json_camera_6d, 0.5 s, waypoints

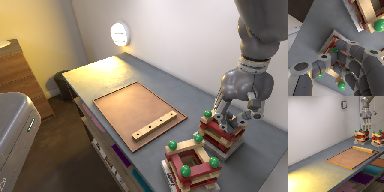R 264 74 490, 7 80 60, -94 -15 31, 0, tips 0 -10 175, 30 7 177, 0 11 179, -30 5 177. Base. Camera 531, -6 -80 -60
{"arm": {"position": [0.264, 0.074, 0.490], "rotation": [-0.337, 0.583, -0.739, -0.939, -0.151, 0.310], "gripper": 0.000, "thumb": [0.000, -0.010, 0.175], "index": [0.030, 0.007, 0.177], "middle": [0.000, 0.011, 0.179], "ring": [-0.030, 0.005, 0.177]}, "base": [0.000, 0.000, 0.000]}

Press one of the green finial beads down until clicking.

{"arm": {"position": [0.268, 0.061, 0.486], "rotation": [-0.338, 0.580, -0.742, -0.939, -0.156, 0.306], "gripper": 0.000, "thumb": [0.000, -0.005, 0.174], "index": [0.030, 0.007, 0.177], "middle": [0.000, 0.004, 0.177], "ring": [-0.030, 0.005, 0.177]}, "base": [0.000, 0.000, 0.000]}
